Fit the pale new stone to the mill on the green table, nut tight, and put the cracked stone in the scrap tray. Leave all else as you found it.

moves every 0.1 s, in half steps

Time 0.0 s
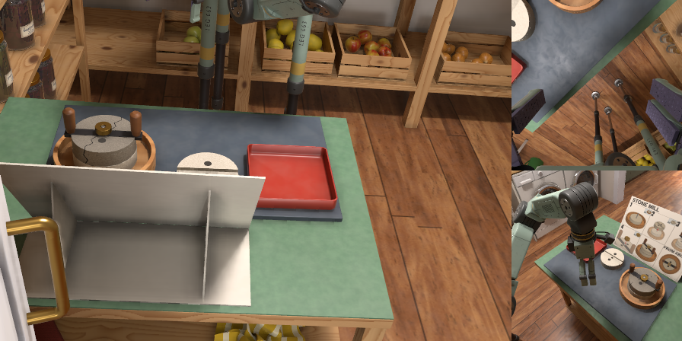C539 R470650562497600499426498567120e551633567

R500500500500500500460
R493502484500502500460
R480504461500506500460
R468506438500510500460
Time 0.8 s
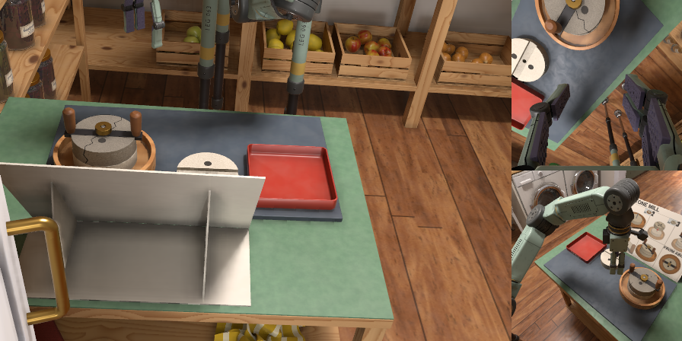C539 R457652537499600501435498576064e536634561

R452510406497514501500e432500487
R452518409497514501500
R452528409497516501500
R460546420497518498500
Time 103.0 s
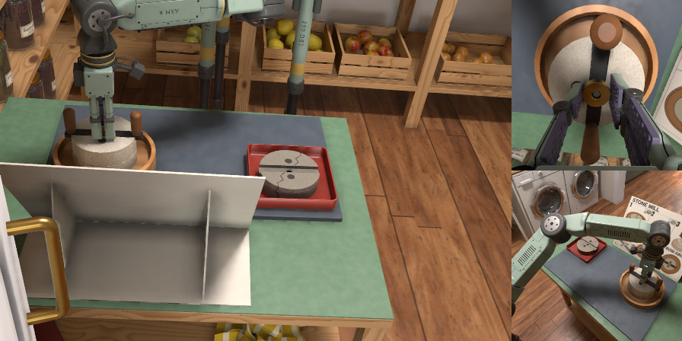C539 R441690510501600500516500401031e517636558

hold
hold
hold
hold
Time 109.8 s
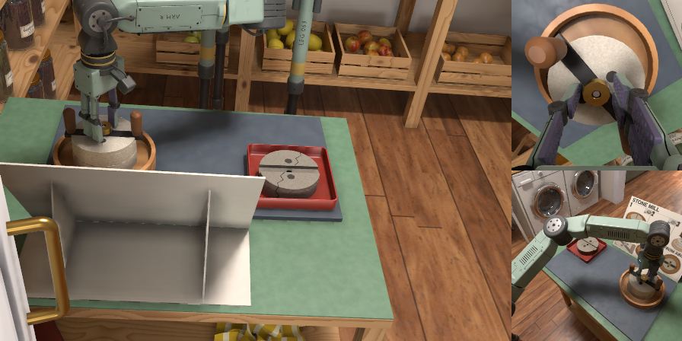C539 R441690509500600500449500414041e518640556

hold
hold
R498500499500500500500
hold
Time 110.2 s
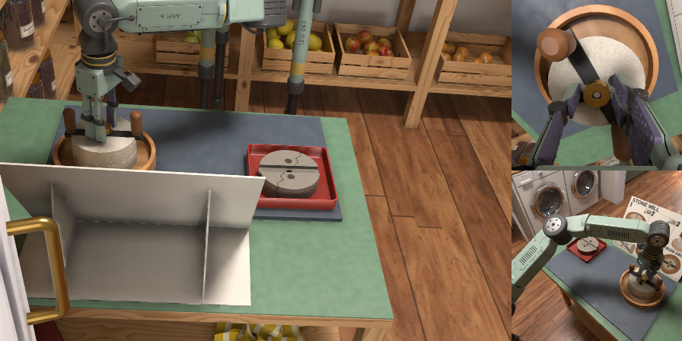C539 R441690509500600500457500410041e518639556

R500500500500500500478
hold
hold
hold
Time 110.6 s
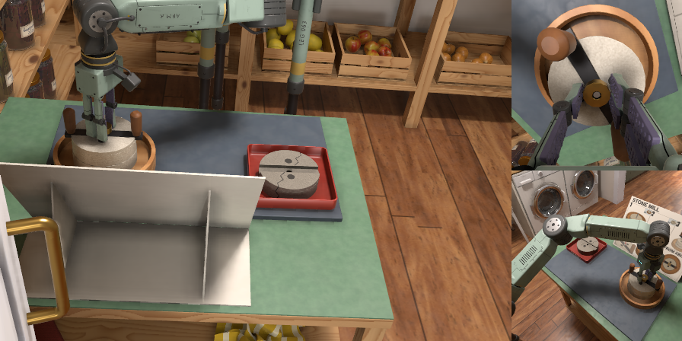C539 R441690510500600500457500410032e518639556

hold
hold
hold
hold
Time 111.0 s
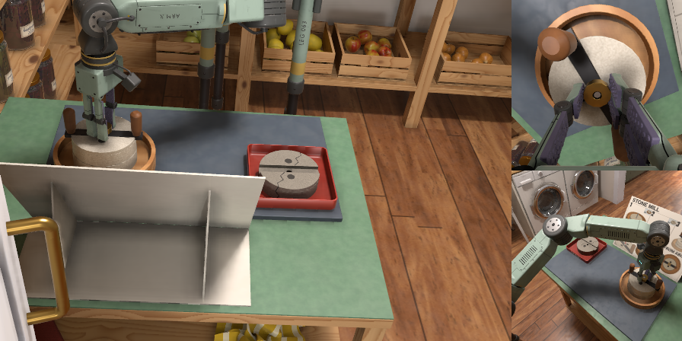C539 R441690510500600500457500410031e518639556

R498500499500506500500
R498500499500542500500
R499500497499582502500
R499500497499600502500
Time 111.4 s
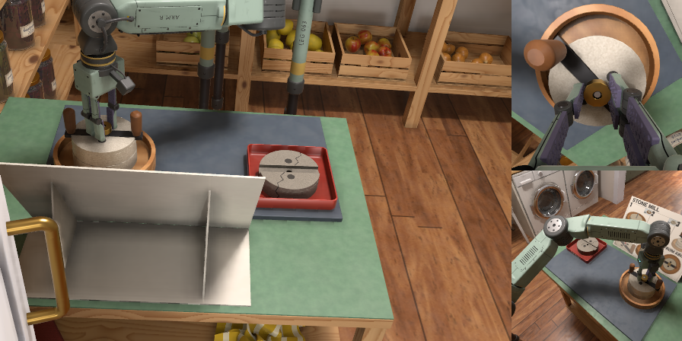C539 R441690510500600500432500427031e518641555

R498500499500602500500
R498500499500602500500
R498500499499602502500
R498500499499602502500
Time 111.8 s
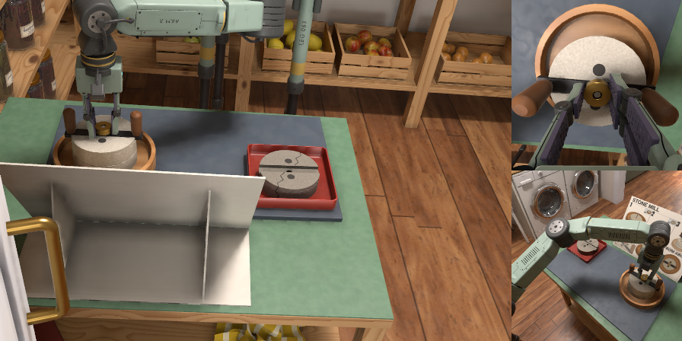C539 R441690509500600500400500495031e518644554

R498500499500602500500
R497500501500598500500
R497500501500600500500
R499500502500602500500
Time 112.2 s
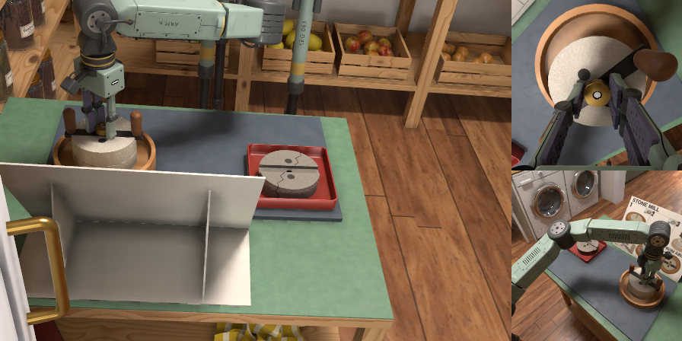C539 R441690509500600500419500559031e518647553

R499500502500602500500
R499500502500600500500
R499500502500600500500
R499500502500600500500
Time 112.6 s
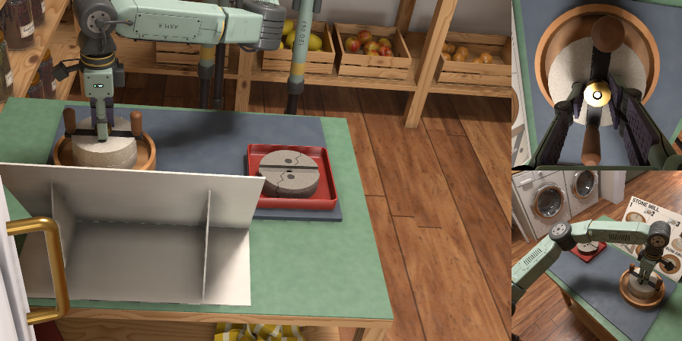C539 R440690509500600500493500600031e517649552

R501500503500602500500
R501500503500600500500
R501500503501600498500
R502500501501600498500
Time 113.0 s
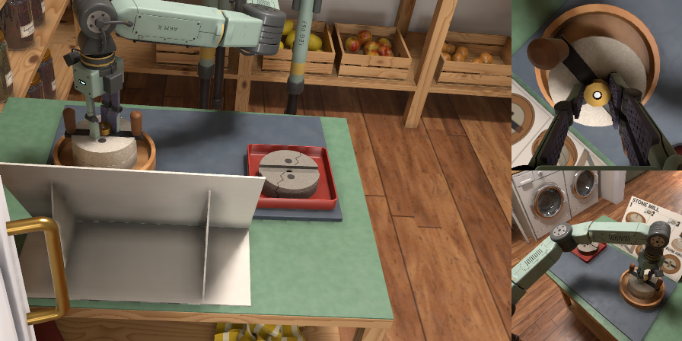C539 R440690510500600500565500576031e517651552

R502500501500600500500e502496501
R502500501501598498500
R502500501501592498500
R502500501500556500500
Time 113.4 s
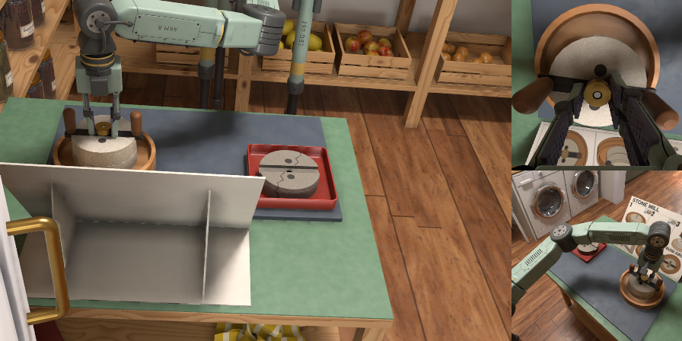C539 R440690510500600500599500512031e517652552

R502500501500520500500
hold
hold
R503500499500536500500
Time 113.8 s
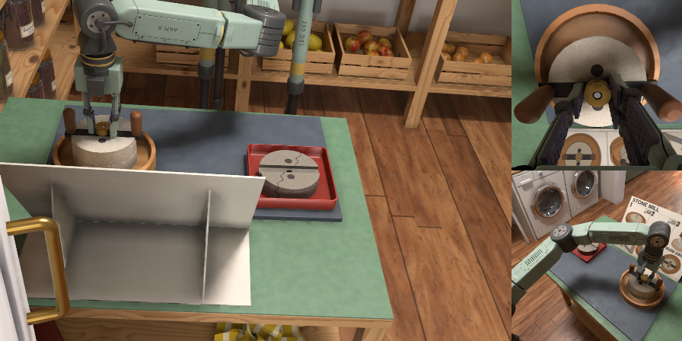C539 R440690510500600500600500504031e517652552

R503500499500572500500
R501498498500584500500
R500500496498588499500
R500500496498588499500
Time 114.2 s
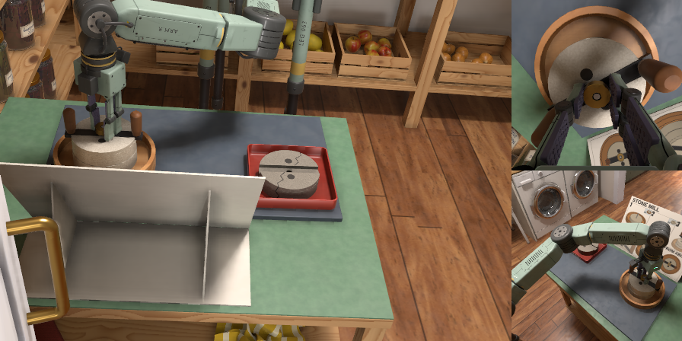C539 R441690510500600501585500448030e517653551

R499500497498582499500
R499500497500554500500
R503498499500522500500
hold
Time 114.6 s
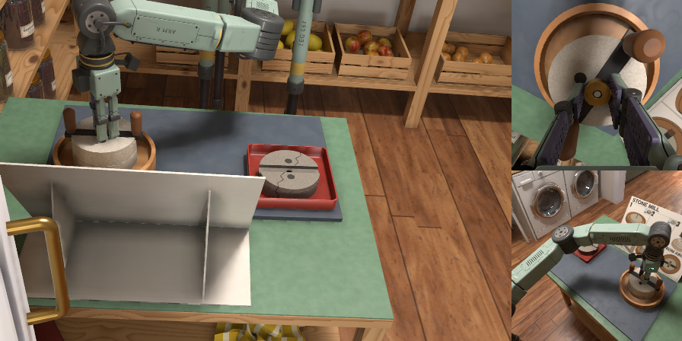C539 R440690510501600500559500419031e517654551

hold
R503498499500500500515
hold
hold
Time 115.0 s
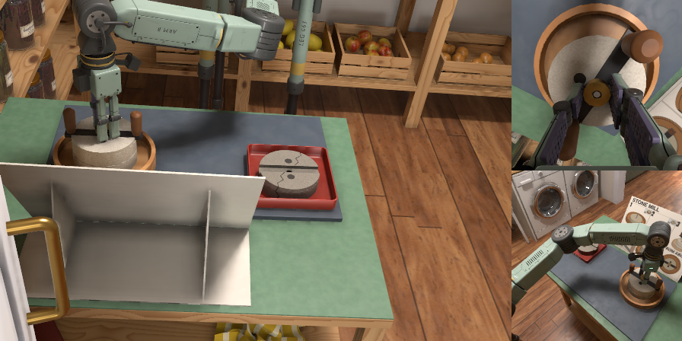C539 R441690510500600500559500419036e517654551

hold
hold
hold
R500498500
R500476500
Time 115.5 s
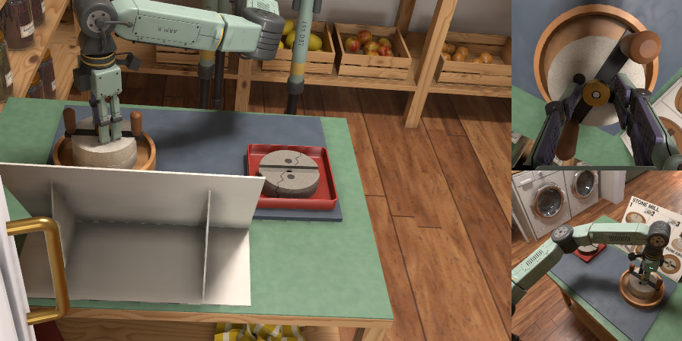C539 R441690509501600500559500419046e517654551

R500452500
R499444502498498503500
R499448502494492506500
R502458501490484510500
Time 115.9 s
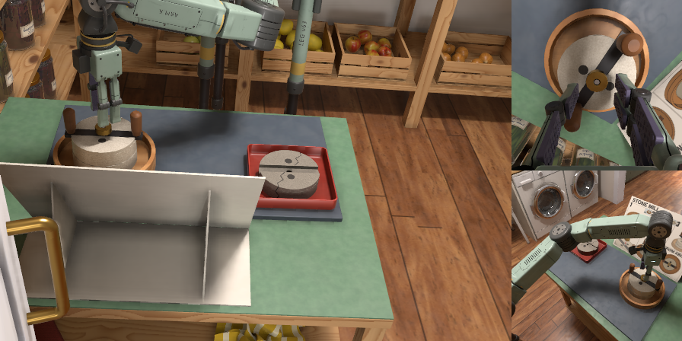C539 R441679510498600498561499421046e516648553

R502466501487480515500
R503470504485476519500
R503472506483474518500
R504474509483474518500
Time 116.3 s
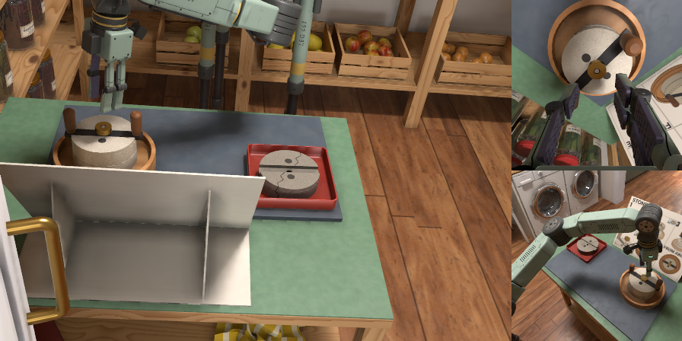C539 R441673510488598487572499431046e526646554

R506476510486476517534
R507478513486476517500
R508478514485476519500
R511478518485476519500
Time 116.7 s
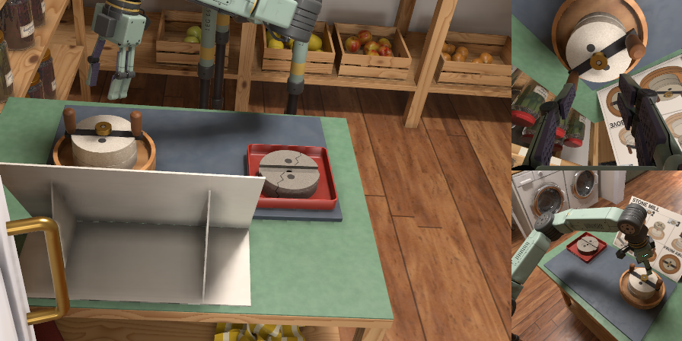C539 R443667513478593470585503448059e536644557

R513480519483476518500
R512482520484476516500
R510484519487480515500
R506490510492488509500
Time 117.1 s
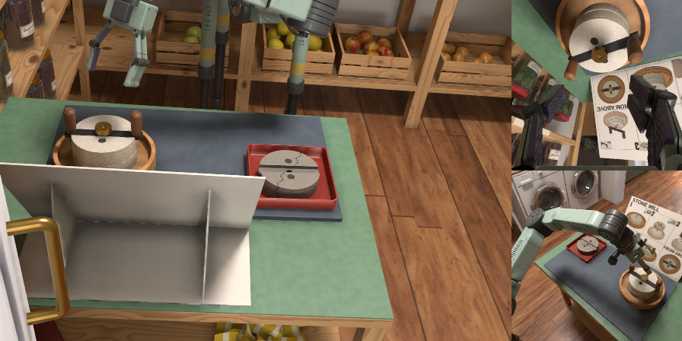C539 R445663518473585454592509463080e545642560

hold
hold
hold
hold
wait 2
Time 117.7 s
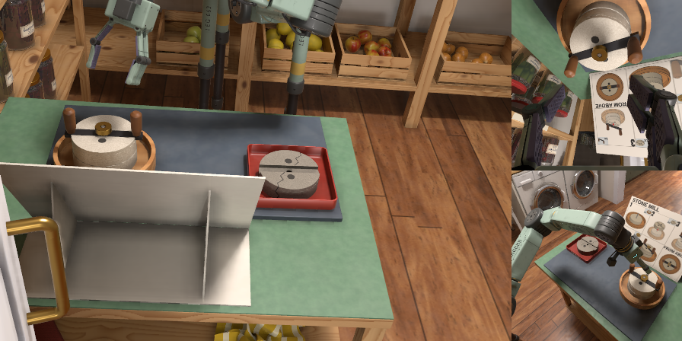C539 R445662518473584453593510465080e546642560

R502500501
hold
R500500500
hold
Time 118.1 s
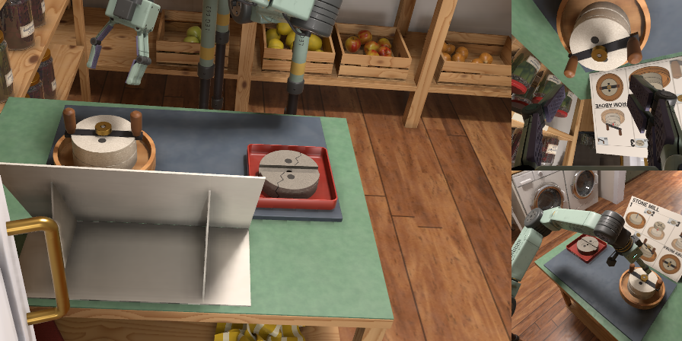C539 R446662518473584453593510465080e546642560

hold
hold
hold
hold
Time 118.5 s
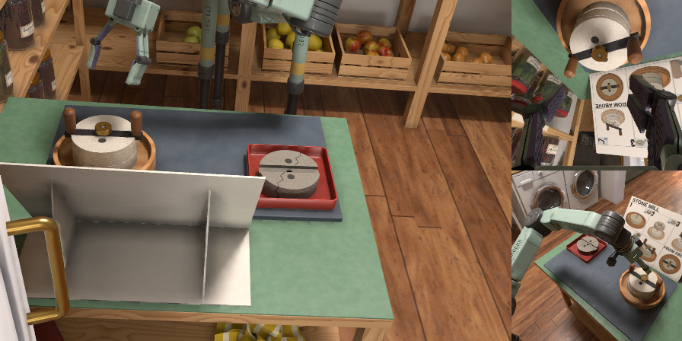C539 R446662518473584453593510465080e546642560

done
